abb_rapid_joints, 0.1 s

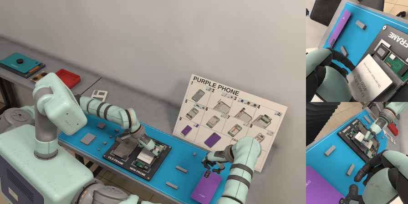R joints 59 75 -28 80 159 -120 -35, 508 -360 119, 0 0 -100, -13 99 0, 1, tips 15 29 91, 15 50 92, 6 36 62. L joints 78 28 -59 104 81 -80 26, 466 -88 35, 18 6 -98, -17 99 3, 40, tips 13 -3 99, 13 -74 98, 5 -37 53. Torso joints 170. Base. Camera -193 -598 1053, 60 46 -66, 63 -77 4
T_ROB_R: MoveAbsJ [59.2,75.0,-28.3,79.8,158.6,-120.1,-35.2], vmax, fine, tool0;
T_ROB_R: g_MoveTo 1.2;
T_ROB_R: Set_thumb [14.8,29.3,90.5];
T_ROB_R: Set_index [15.2,49.6,91.8];
T_ROB_R: Set_middle [5.6,36.5,61.9];
T_ROB_L: MoveAbsJ [78.1,27.6,-59.4,104.0,81.4,-80.2,25.9], vmax, fine, tool0;
T_ROB_L: g_MoveTo 39.7;
T_ROB_L: Set_thumb [12.6,-3.2,99.4];
T_ROB_L: Set_index [13.0,-73.7,97.9];
T_ROB_L: Set_middle [5.0,-37.5,52.9];
Set_torso [169.8];
Set_base [0.0,0.0,0.0];

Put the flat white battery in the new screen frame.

T_ROB_R: g_MoveTo 1.4;
T_ROB_R: Set_thumb [14.0,28.8,90.6];
T_ROB_R: Set_index [15.2,49.5,91.7];
T_ROB_R: Set_middle [5.6,36.6,61.9];
T_ROB_L: MoveAbsJ [77.9,27.3,-59.9,103.7,80.6,-80.4,26.6], vmax, fine, tool0;
T_ROB_L: g_MoveTo 24.5;
T_ROB_L: Set_thumb [13.7,-13.9,99.0];
T_ROB_L: Set_index [13.7,-64.8,97.1];
T_ROB_L: Set_middle [5.0,-37.5,52.8];
Set_base [0.0,0.1,0.0];
